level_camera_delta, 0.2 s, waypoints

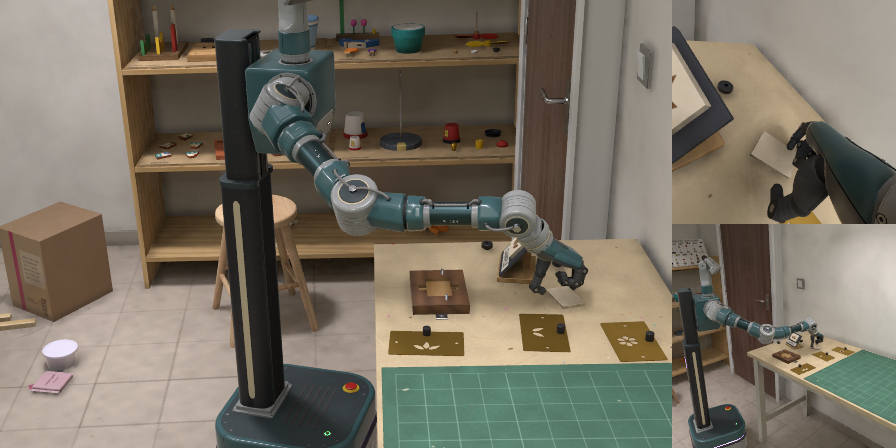R 422 935 1757, -1 100 1, 97 0 23, 35, tips 16 12 111, 15 81 111, 6 44 74, -10 40 66, -21 39 60. Base. Camera 960, -1 40 92, 100 4 0

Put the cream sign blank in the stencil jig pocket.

R502501501500500500501t500500500i500500500m500500500r500500500l500500500 B500500500
